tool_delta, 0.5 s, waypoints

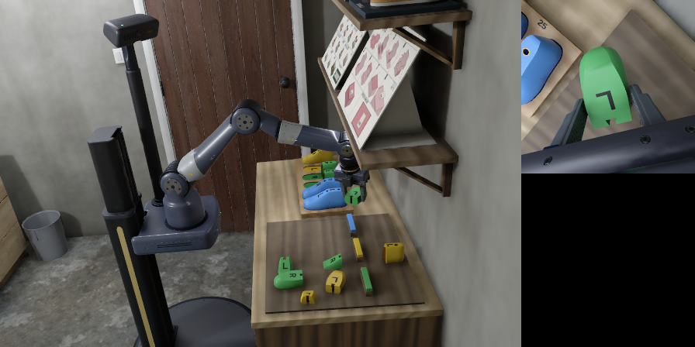R 241 868 1463, 11 98 17, 84 0 -54, 57. Base. Camera 1005, -5 45 89, 99 10 0

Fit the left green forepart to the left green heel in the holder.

R557430511514500434490 B500500500
